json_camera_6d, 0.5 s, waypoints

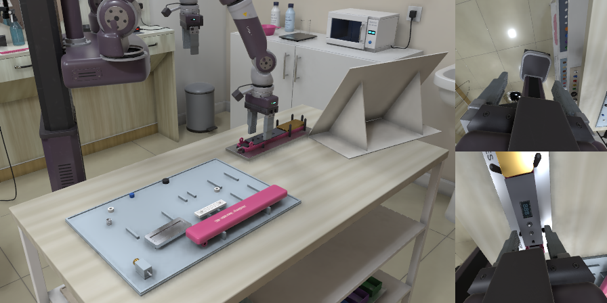R 99 -59 1325, -2 91 41, 68 32 -66, 54. L -135 -377 1560, 0 90 43, 34 41 -85, 94. Base. Camera 572, 0 -90 -43
{"right": {"position": [0.099, -0.059, 1.325], "rotation": [0.736, -0.263, 0.624, 0.677, 0.317, -0.664], "gripper": 0.054}, "left": {"position": [-0.135, -0.377, 1.560], "rotation": [0.941, -0.146, 0.305, 0.338, 0.408, -0.848], "gripper": 0.094}, "base": [0.000, 0.000, 0.000]}

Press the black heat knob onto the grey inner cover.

{"right": {"position": [0.050, -0.081, 1.260], "rotation": [0.736, -0.262, 0.625, 0.677, 0.319, -0.664], "gripper": 0.054}, "left": {"position": [-0.135, -0.377, 1.560], "rotation": [0.941, -0.147, 0.305, 0.338, 0.409, -0.848], "gripper": 0.094}, "base": [0.000, 0.000, 0.000]}
